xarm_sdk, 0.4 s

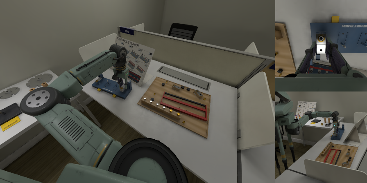R 678 214 77, 0 0 -100, 24 97 0, 26. Base. Head 12 48. Camera 233 16 543, 65 14 -74, 21 -98 0
arm.set_servo_cartesian([678.1, 213.8, 76.6, -179.7, 0.0, 166.3])
arm.set_gripper_position(182)
base.move(0.0, 0.0, 0.0)
head.move(11.9, 48.0)

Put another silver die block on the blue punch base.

arm.set_servo_cartesian([676.2, 212.1, 73.5, -180.0, 0.3, 166.4])
arm.set_gripper_position(119)
base.move(0.1, 0.2, 0.0)
